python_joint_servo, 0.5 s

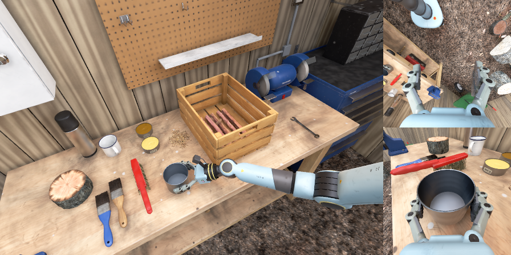R joints 10 17 69 -102 23 -66, 621 -326 48, 91 24 -34, 26 -97 0, 96. L joints 15 145 131 -35 71 -157, 267 331 498, 0 0 -100, 0 100 0, 104. Torso joints 603. Camera 360 35 771, 29 -64 -71, -94 -33 -9
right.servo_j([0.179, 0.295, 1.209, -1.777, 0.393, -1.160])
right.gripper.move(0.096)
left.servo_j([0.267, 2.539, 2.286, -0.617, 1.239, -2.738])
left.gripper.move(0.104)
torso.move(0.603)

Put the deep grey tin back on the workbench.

right.servo_j([0.187, 0.292, 1.184, -1.739, 0.390, -1.208])
right.gripper.move(0.104)
left.servo_j([0.266, 2.541, 2.285, -0.616, 1.238, -2.739])
